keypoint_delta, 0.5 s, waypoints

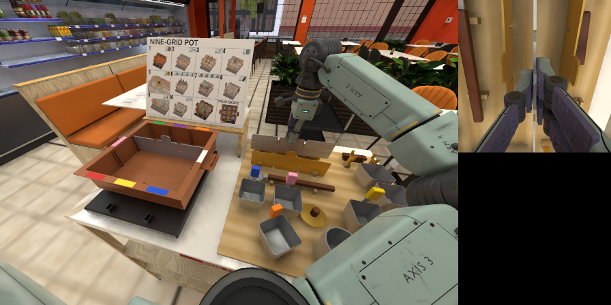R 222 310 438, 0 100 1, 21 -1 98, 2. Base. Camera 1342, 0 65 76, 100 0 0

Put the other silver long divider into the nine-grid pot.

R411428470500499511495499502
